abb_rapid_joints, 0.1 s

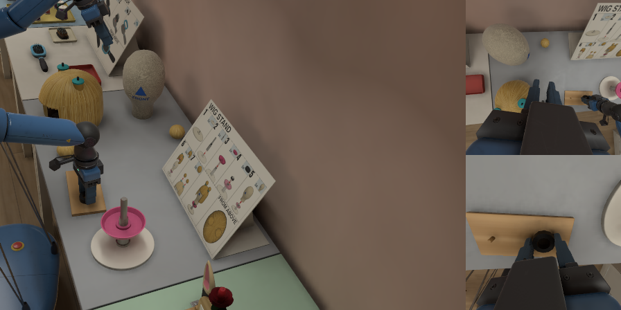R joints -19 -3 74 0 -71 -3, 367 -117 781, -1 0 -100, 38 -93 0, 44. L joints 1 -8 140 0 -106 0, 429 220 1133, 45 0 -89, 1 -100 0, 18. Torso joints 845. Base. Camera 424 -1248 1826, 25 76 -60, 97 -20 15
T_ROB_R: MoveAbsJ [-18.9,-3.0,73.6,0.0,-71.1,-3.2], vmax, fine, tool0;
T_ROB_R: g_MoveTo 43.6;
T_ROB_L: MoveAbsJ [1.1,-7.6,140.2,0.4,-105.6,-0.1], vmax, fine, tool0;
T_ROB_L: g_MoveTo 17.9;
Set_torso [845.0];
Set_base [0.0,0.0,0.0];

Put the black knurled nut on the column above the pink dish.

T_ROB_R: MoveAbsJ [-18.9,-3.1,73.8,0.0,-71.3,-3.4], vmax, fine, tool0;
T_ROB_R: g_MoveTo 33.8;
